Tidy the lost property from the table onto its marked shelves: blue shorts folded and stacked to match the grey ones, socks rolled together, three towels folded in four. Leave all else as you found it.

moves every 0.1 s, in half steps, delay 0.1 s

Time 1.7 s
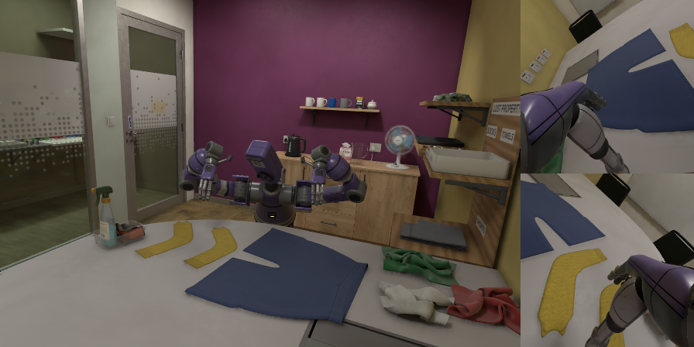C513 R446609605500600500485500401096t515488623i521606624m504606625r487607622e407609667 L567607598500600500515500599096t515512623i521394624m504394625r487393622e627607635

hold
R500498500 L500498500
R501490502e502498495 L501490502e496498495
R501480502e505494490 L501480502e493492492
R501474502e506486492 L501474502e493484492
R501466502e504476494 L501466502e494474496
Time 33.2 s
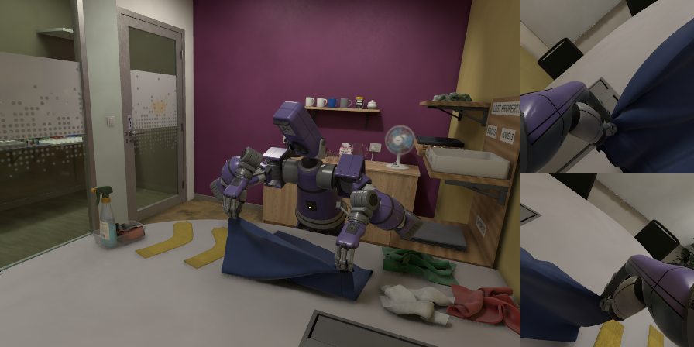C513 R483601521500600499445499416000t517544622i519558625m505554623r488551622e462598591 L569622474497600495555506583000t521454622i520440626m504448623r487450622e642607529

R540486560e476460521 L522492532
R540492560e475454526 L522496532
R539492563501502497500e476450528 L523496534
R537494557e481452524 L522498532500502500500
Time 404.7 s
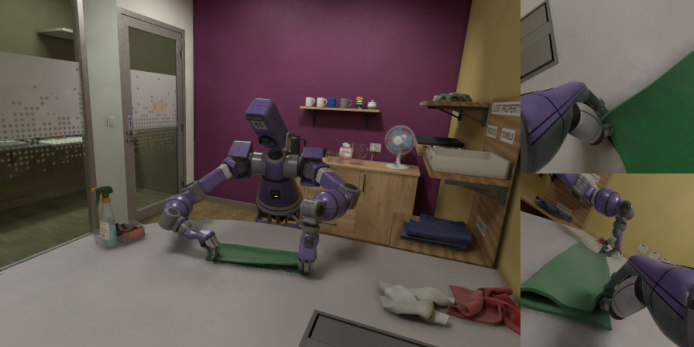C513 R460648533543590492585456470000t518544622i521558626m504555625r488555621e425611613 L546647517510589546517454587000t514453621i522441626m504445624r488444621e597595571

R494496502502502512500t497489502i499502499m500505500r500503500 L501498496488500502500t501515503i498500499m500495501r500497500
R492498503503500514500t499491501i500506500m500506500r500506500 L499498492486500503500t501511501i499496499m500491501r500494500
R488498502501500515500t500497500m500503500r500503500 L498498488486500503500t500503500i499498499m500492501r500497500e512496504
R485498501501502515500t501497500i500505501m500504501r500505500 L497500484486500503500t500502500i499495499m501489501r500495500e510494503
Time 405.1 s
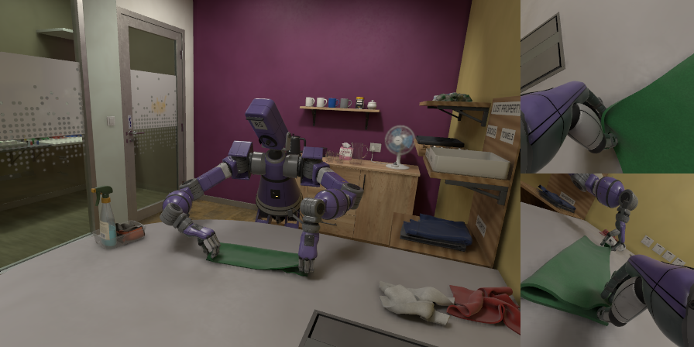C513 R458647534534594493589465469017t514530625i521562625m504563625r488562621e422608614 L546647515508593537518463591019t515471625i521436625m504439625r488438621e600595573

R486500503501502515500m500502500 L497500486486500503500m501491501
R486500503501500515500t500497500i500504500m500504500r500504500 L497500486486500503500t500503500i499497499m501490501r500496500
R486498503501500515500t500498500i500502500m500502500 L497498486487500505500t500504500i499499499m501491501r500496500
R484498503503502514500t500496500i500504500m500504500r500504500 L497500486486500503500t500504500i499499499m501491501r500496500
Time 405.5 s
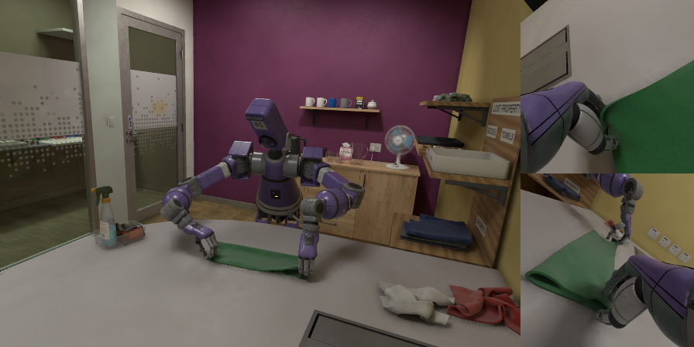C513 R455647534524597493591475468024t515527624i521567625m504567625r488567621e420605615 L545647511506596527519472594029t515473624i521428625m504430625r488433621e602595573

R487498505503500514500t500498500i500502500m500502500r500502500 L500498487488500502500t500504500i499500499m501491501r500495500
R494486506501498510500t500495500i500505500m500505500r500505500 L504486488488506502500
R503472509t500498500i500502500m500502500r500502500 L511474490489512504500t500504500i499502500m501492501r500496500
R508466510501498504500t500494500i500505500m500505500r500505500 L514468491489516504500
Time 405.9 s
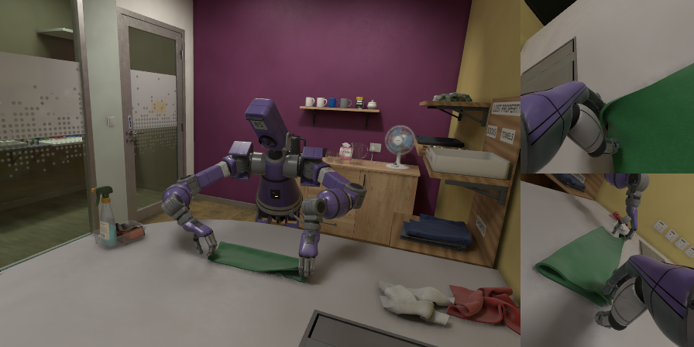C513 R452645535516599495593483468032t515523624i521571625m504571625r488571621e419603615 L546645508505598518522481596038t515477624i521423625m504425625r487428621e604595574

R508464510501496504500t500498500i500501500m500502500r500502500 L514464491489516504500t500504500i499503500m500493501r500497500
R508466510t500494500i500506500m500506500r500506500 L512464492489516504500
R510468509501496502500t500498500i500502500m500502500r500502500 L513468493491516503500
R528480507t500494500i500506500m500506500r500506500 L515472499492514503500i499504500
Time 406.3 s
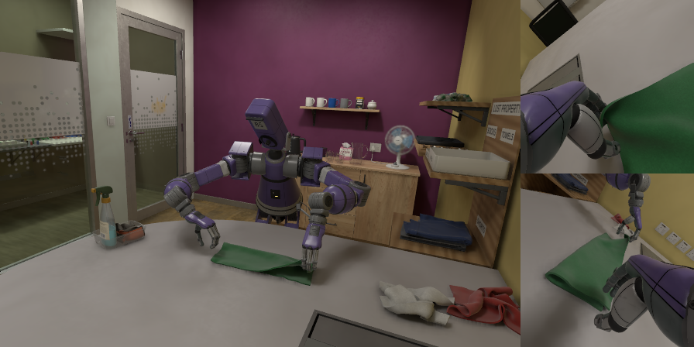C513 R454638538514599496594485470041t515519624i521575626m504576625r488576621e417600616 L548638506503599510534490593044t515481624i521425625m504419625r487425621e609593576

R546490505501496504500t500498500i500501500m500501500r500501500 L518474502494514502500i501500500m500503500r500499500
R554500504501496504500t500494500i500506500m500506500r500506500e507496489 L517476507495514504500i501499500m500505500
R554498502501496502500t500498500i500502500m500501500r500501500e509494488 L519476506495514504500t500501500i501498500m500505500
R554498502501496502500t500494500i500506500m500506500r500506500 L517478507495514504500
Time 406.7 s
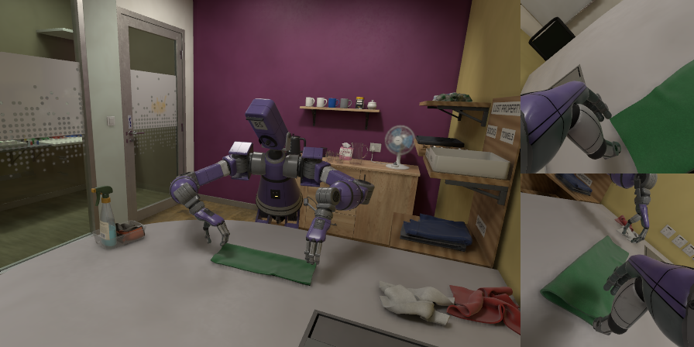C513 R463636539511599497595488472051t515514624i521580626m504580625r488581622e418599615 L552632507502600505544495590043t515482624i521425625m504422626r487424621e614592579

R554498502t500498500i500501500m500501500r500502500 L517478507495516504500i500499500
R554500502501498502500t500494500i500506500m500506500r500506500 L519478506497516503500
R554498504501496504500t501498500i500502500m500502500r500502500 L519476506495514504500t500501500i500499500r500499500
R556498503t501494500i500506500m500506500r500506500 L519476506495514504500
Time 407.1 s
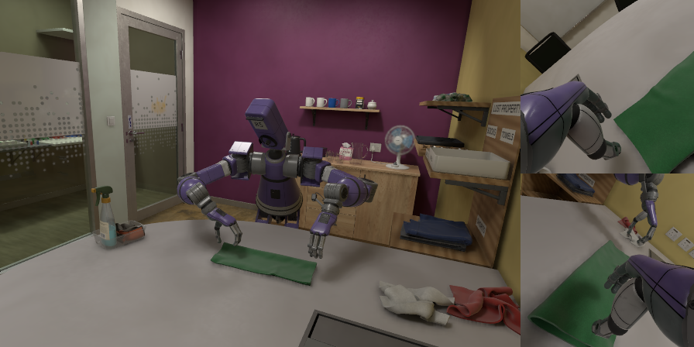C513 R475636539510599497596490474060t514509624i521585626m504584626r488585622e420599612 L556627508500600501554499584043t515482624i521424625m504424626r487424621e618590582

R554498504501496502500t500498500i500502500m500502500r500502500 L517478507496514501500i500499500m500499500
R554498502501496502500t500494500i500505500m500506500r500505500 L517476507496514501500
R552498503501496502500t500497500i500502500m500502500r500502500e519494481 L517478507495514504500t500501500r500499500
R554500504501496502500t500494500i500505500m500505500r500505500 L519476506495514504500
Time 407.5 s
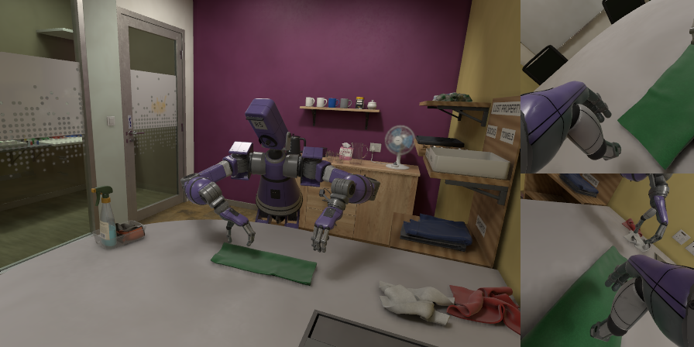C513 R487635540508600498597492477069t515505624i521589626m504589626r488590622e425599608 L559622509498600498563503578045t515483624i521423625m504423626r487423621e622589585

R554498502499496503500t500497500i500503500r500503500 L517478507495514504500i500499500
R554498502501496504500t500495500i500505500m500505500r500505500 L517476507495514504500
R550498504m500504500 L517478505497514503500
R532500501 L511486502498510501500
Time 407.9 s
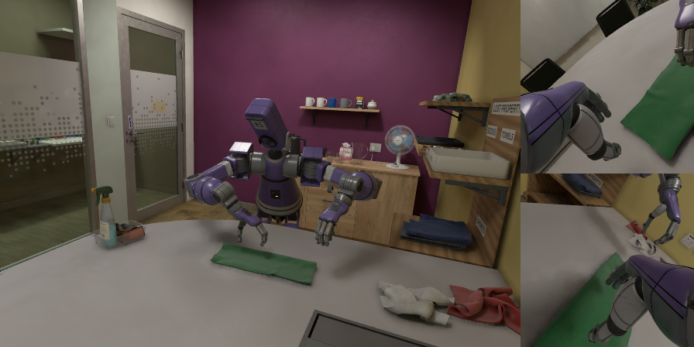C513 R498635540505600499598495480080t515499624i521594626m504594626r487595622e430598603 L563617510495600494570508571046t515484624i521422625m504423626r487422621e625588588

R511500500498500501500t500499500r500501500
hold
hold
R512510485500506500500
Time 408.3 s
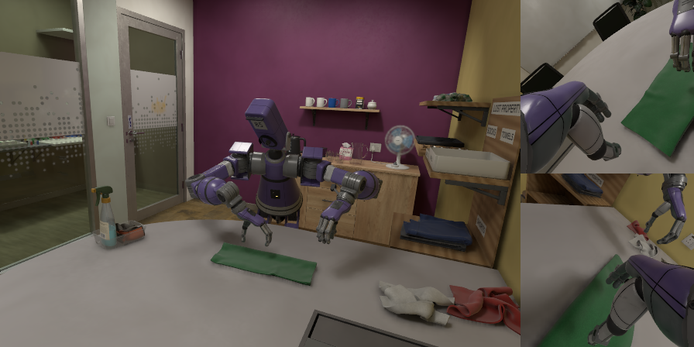C513 R501635540505600499598495480083t515498624i521595626m504596626r487596622e432598602 L564616511494600494572508568046t515484624i521422625m504423626r487422621e626588588

R522522471501512502500
R526528465501516502500
R524528466501516502500
R524528466501516502500
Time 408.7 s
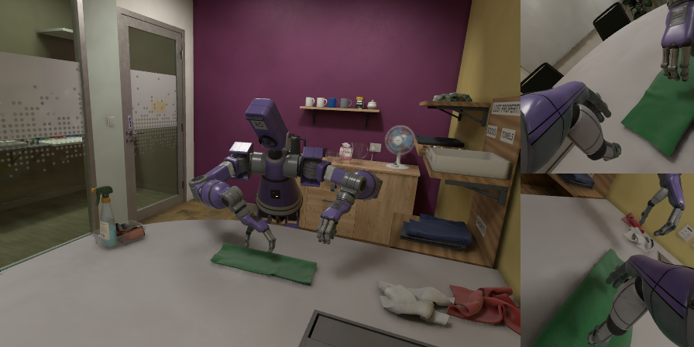C513 R505639534504600499596496471083t515498624i521595626m504596626r487596622e436600599 L564616510494600494572508569046t515484624i521422625m504423626r487422621e626588588

R523526469501514502500
R515522482e516500492
R504516494498504501500
R497514499
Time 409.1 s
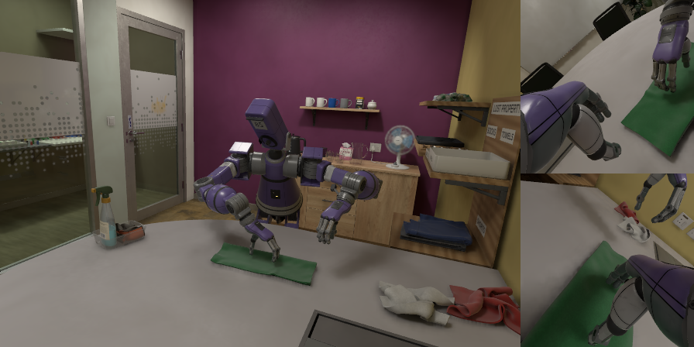C513 R509645529503600500593497464083t515498624i521595626m504596626r487596622e442601596 L564616510494600494572508569046t515484624i521422625m504423626r487422621e626588588

R498516501
R500516500
R500514500
R500514500
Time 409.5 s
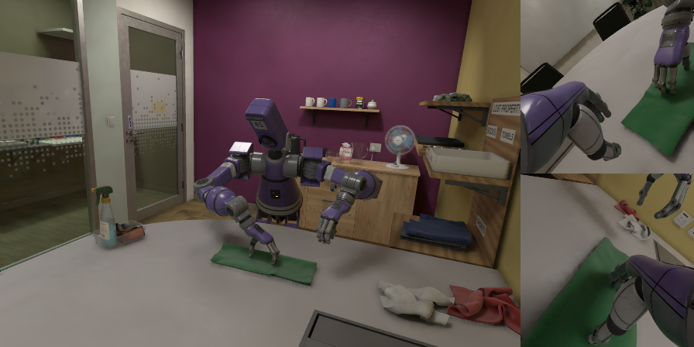C513 R508648529503600499593497463083t515498624i521595626m504596626r487596622e442602596 L564616510494600494572508569046t515484624i521422625m504423626r487422621e626588588

R500512500
R500508500
hold
Rt500503500i500499500m500498500r500498500
Rt500506501i500498500m500499500r500495500
Rt501516501i500492501m500496500
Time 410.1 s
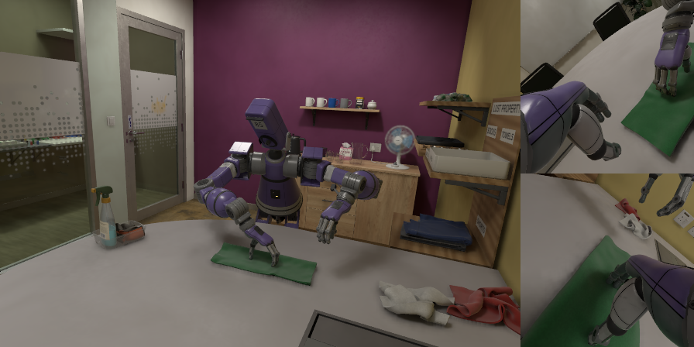C513 R509649529502600499593497463083t515498624i521595626m504596625r487596622e442603596 L564616511494600494572508569046t515484624i521422625m504423626r487422621e626588588

Rt501526500i500487501m500492500r500496500
Rt501528499i500486501m500491500
Rt501524497i500486499m500491499r500496500
Rt501514497i500490498m500492499r500494500
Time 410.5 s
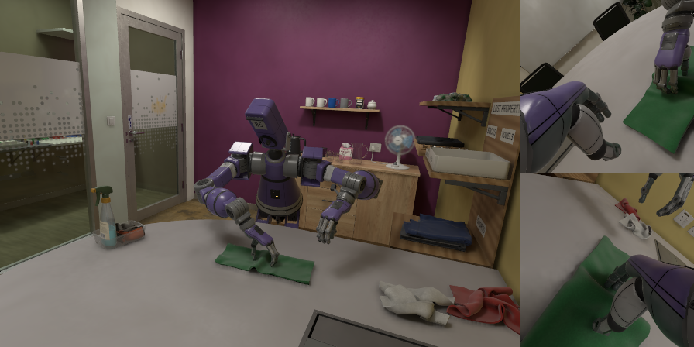C513 R508649529502600499593497463053t515518625i521584627m504588625r488590622e442603596 L564616511494600494572508569046t515484624i521422625m504423626r487422621e626588588

Rt500500499i500497499m500497500r500496500
Rt500484502i500507500m500503501r500501500
Rt499476502i500512500m500507501r500504500
Rt499477501i500512500m500507500
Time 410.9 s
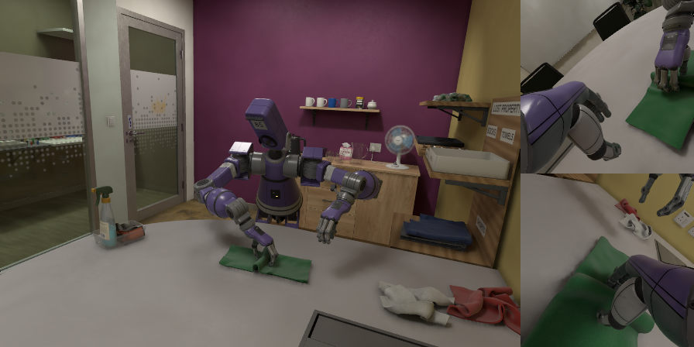C513 R509649529503600499593497463039t516526623i521578626m504583625r488586622e442603596 L564616511494600494572508569046t515484624i521422625m504423626r487422621e626588588

Rt499481500i500509500m500505500
Rt500486499m500503500
Rt500490499i500503499
Rt501500499i500500499m500498500r500498500
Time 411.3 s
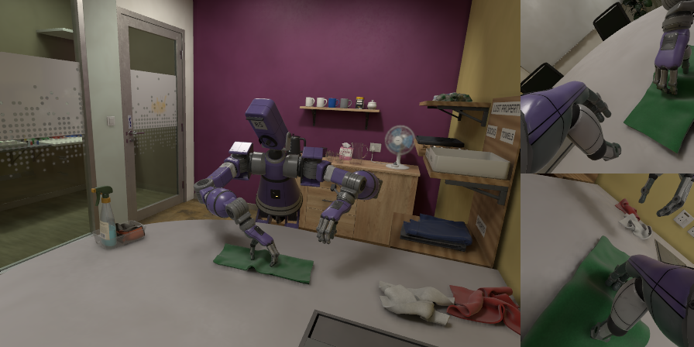C513 R509649529503600499593497463072t514503624i521590626m504590625r488589622e442603596 L564616511494600494572508569046t515484624i521422625m504423626r487422621e626588588

Rt501505500i500496500m500496500
Rt501507500
Rt501509501i500494500m500498500r500495500
Rt501520500i500488500m500494500r500494500
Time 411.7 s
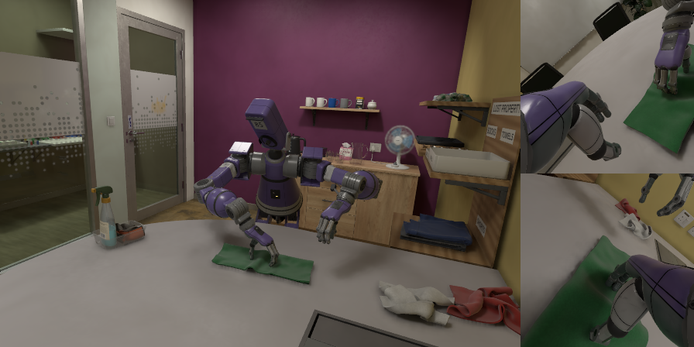C513 R508649529502600499593497463070t515502624i521588625m504588625r488588622e442603596 L564616511494600494572508569046t515484624i521422625m504423626r487422621e626588588

Rt501526498i500485499m500492499r500494500
Rt501520498m500492499r500495500
Ri500492499m500492500r500491500
Rt500502500i500495500m500494500r500491500
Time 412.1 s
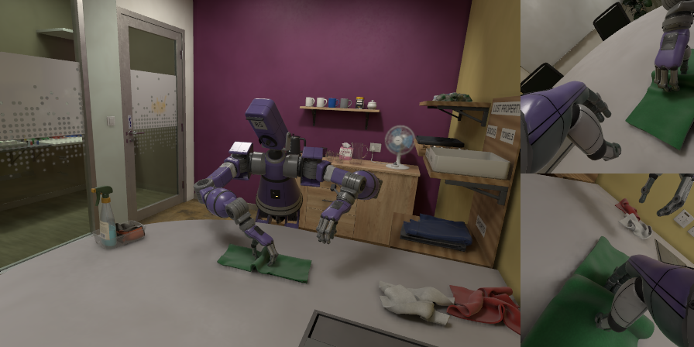C513 R508649529502600499593497463037t516525623i521574625m504580624r488581622e442603596 L564616511494600494572508569046t515484624i521422625m504423626r487422621e626588588

Rt500497501i500499500m500498500r500496500
Rt499490502i500506501m500503501r500504500
Rt499486502i500510501m500506501r500509500
Rt499486501i500510501m500506501
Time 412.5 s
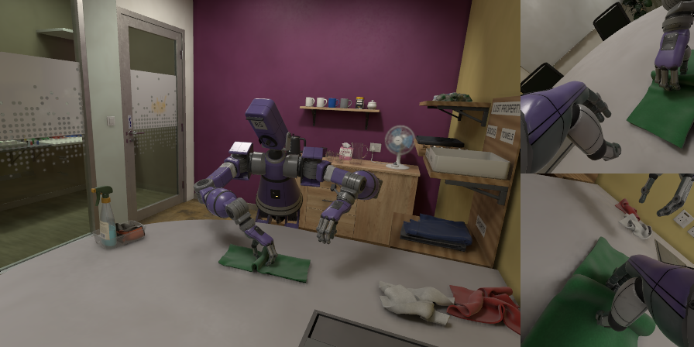C513 R509649529503600499593497463034t516525623i521572625m504576625r488575622e442603596 L564616511494600494572508569046t515484624i521422625m504423626r487422621e626588588

Rt500487500i500508500m500505500
Rt500490500i500506500
Rt500492500m500502500
Rt500500501i500499500m500498500r500498500
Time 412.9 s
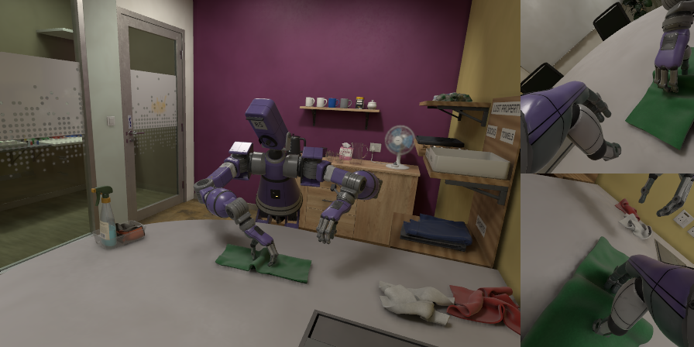C513 R509649529503600499593497463056t515511624i521583626m504583625r488582622e442603596 L564616511494600494572508569046t515484624i521422625m504423626r487422621e626588588

Rt501510500i500496500m500498500r500496500
Rt501522498i500490499m500495499
Rt502532494i500485498m500492499
Rt502531492i500483497m500490498r500496500
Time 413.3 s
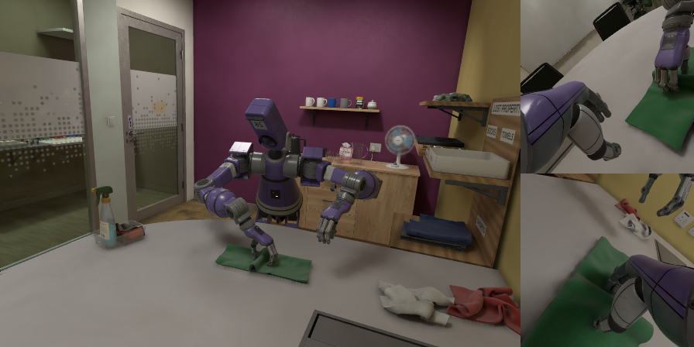C513 R508649529502600499593497463041t515522624i521577625m504580625r488579622e442603596 L564616511494600494572508569046t515484624i521422625m504423626r487422621e626588588

Rt501516495m500491499r500493500
Rt500503500i500494500r500492500
Rt500494503i500499501m500498501r500496500
Rt499485504i500505501m500502501r500501500
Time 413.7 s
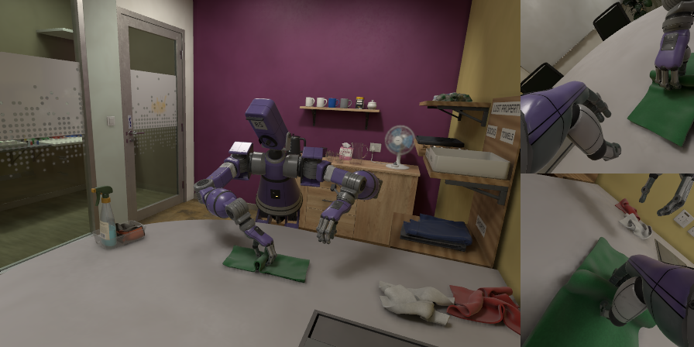C513 R509650529503600499593497463013t516540620i521566624m504571624r488571622e442603596 L564616511494600494572508569046t515484624i521422625m504423626r487422621e626588588

Rt499480504i500508501m500504501r500504500
Rt499481503i500509501m500505501r500504500
Rt499485502i500507501
Rt499488501i500505501m500503501
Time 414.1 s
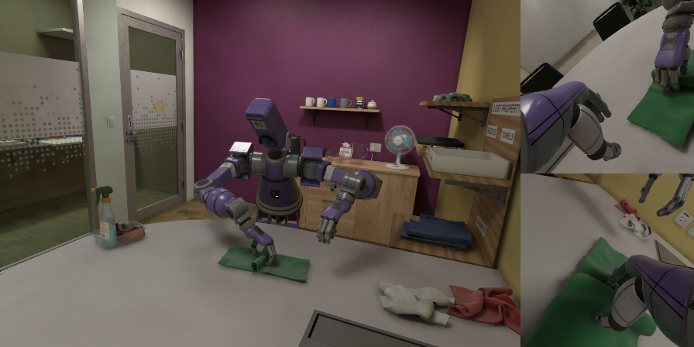C513 R509649529503600499593497463036t515522624i521573625m504575625r488575622e442603596 L564616511494600494572508569046t515484624i521422625m504423626r487422621e626588588

hold
Rt500493500i500503500
Rt500496501i500502500
Rt501499500i500499500r500499500
Rt501508499i500495499m500498499r500495500
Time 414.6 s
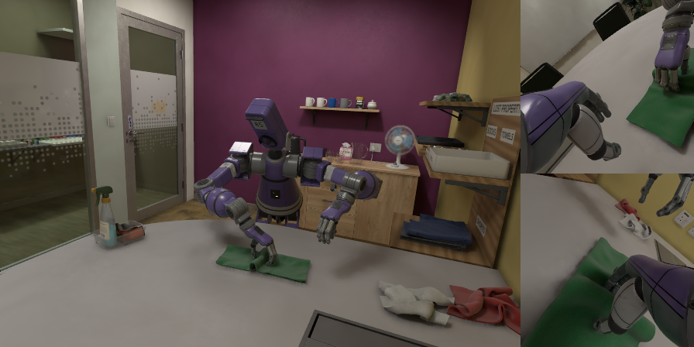C513 R509649529503600499593497463047t514514625i521577626m504577625r488575622e442603596 L564616511494600494572508569046t515484624i521422625m504423626r487422621e626588588

Rt501515498i500491499m500496499
Rt502520497i500489498m500495499
Rt502526494i500486497m500492499r500498500
Rt502518495m500493499r500496500
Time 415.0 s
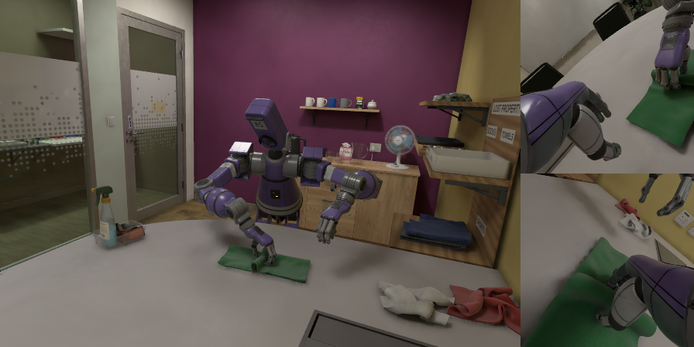C513 R508649529502600499593497463024t516530622i521567624m504572624r488571622e442603596 L564616511494600494572508569046t515484624i521422625m504423626r487422621e626588588

Rt501510497m500494499r500494500
Rt500501500i500496500m500496500r500494500
Rt500500501
Rt500500501r500496500
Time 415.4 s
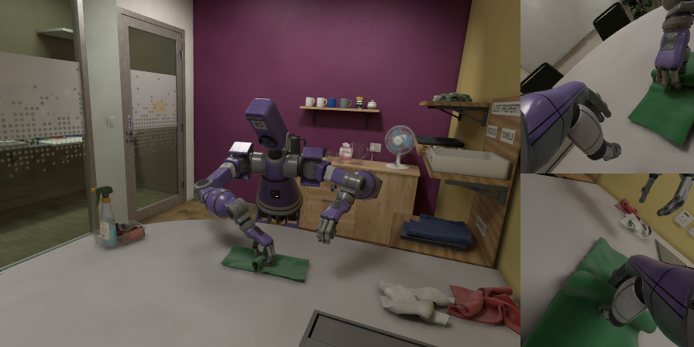C513 R509650529503600499593497463012t516537621i521563624m504566624r488565622e442603596 L564616511494600494572508569046t515484624i521422625m504423626r487422621e626588588

Rt500503499i500495499m500497500
Rt500504499i500494499m500497500r500497500
Rt501512496i499490497m500495499
Rt501513496i499490497m500495499r500498499
Rt502523490i499484494m500492497r500497499
Rt502524489i500484494
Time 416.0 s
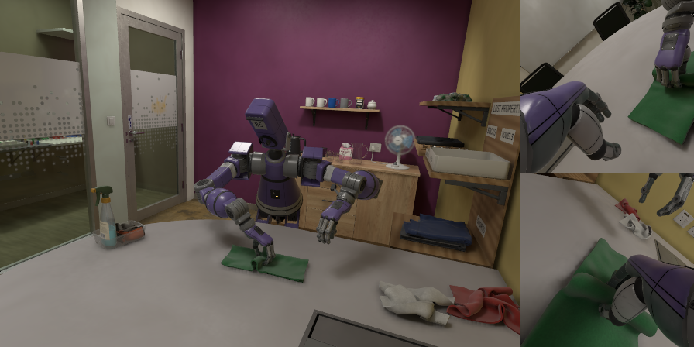C513 R509650529503600499593497463009t516538622i520561624m504562624r487561622e442603596 L564616511494600494572508569046t515484624i521422625m504423626r487422621e626588588

Rt503528486i500480493m501491497
Rt504529485i499480492m501491497r500498500
Rt503529485i498479492m501490497r500497500
Rt503530484i498479491m500489496r500497500
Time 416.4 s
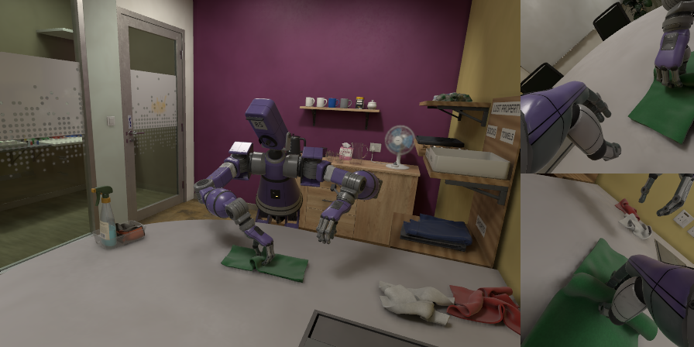C513 R508650529503600499593497463006t516539622i520560624m504561624r487559622e442603596 L564616511494600494572508569046t515484624i521422625m504423626r487422621e626588588

Rt504531484i501478491r500497500
R500504500i502478491
Ri499477491m501490496r500498500
Rt500533483i491480492m501489496r500498500
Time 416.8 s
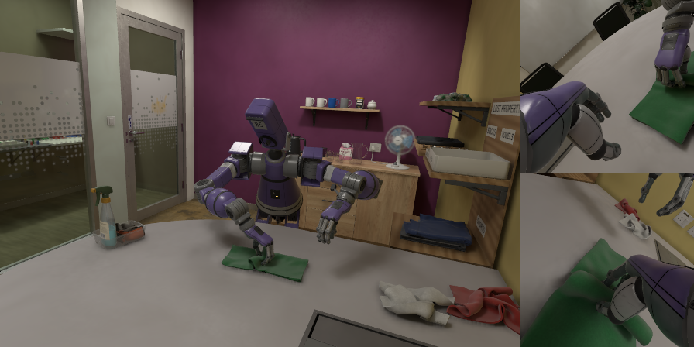C513 R508650529503600499593497463005t522538622i530558625m504559624r487556622e442603596 L564616511494600494572508569046t515484624i521422625m504423626r487422621e626588588

Rt499534482i491480491r500498500
Ri494477490m501490496r500498500
R500500500t501534482m501490496r500498500
R501486502
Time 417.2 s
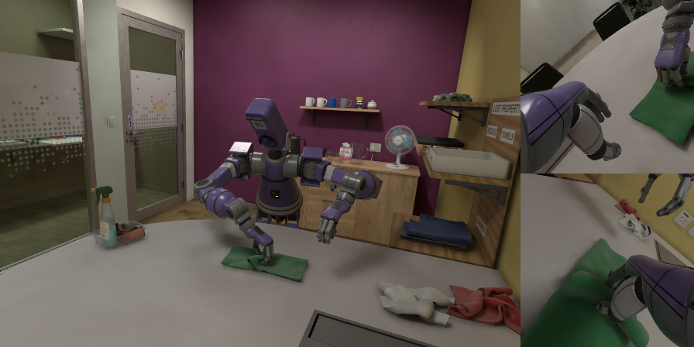C513 R509649529503600499593497463004t520539623i525559625m504557624r487554622e442603596 L564616511494600494572508569046t515484624i521422625m504423626r487422621e626588588

R500470500i495476489m500489495r500498500
R499462498499500498500t501535481i496474489
R500460500
R500462500499500498500
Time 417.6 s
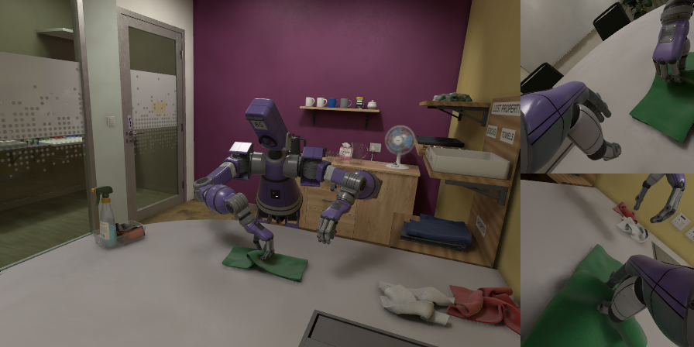C513 R508643529503600498593496463004t518539623i522559626m503557624r487552622e441601596 L564616510494600494572508569046t515484624i521422625m504423626r487422621e626588588

R500462500i497474488m502489495r500499500
R500462500t503536480
R500466500499500498500
R500480500i496474488m502488495
